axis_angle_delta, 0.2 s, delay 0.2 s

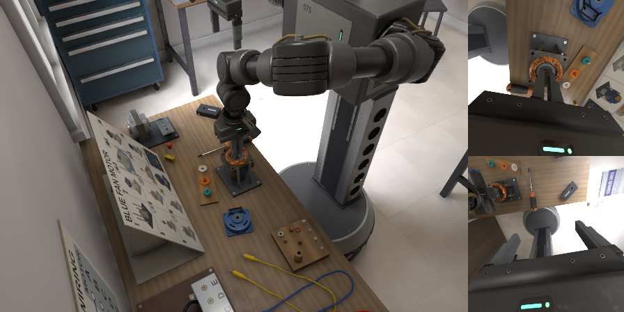R 356 -150 375, 0 0 -100, 0 -100 0, 110. L 457 47 126, 0 0 -100, 99 -12 0, 7. Base. Camera 819 681 895, -33 -59 -74, -85 53 -5

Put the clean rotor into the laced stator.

right position: 0.0 0.0 0.0
left position: 0.1 0.0 -0.2; gripper: 0.6
base: 0.0 0.0 0.0
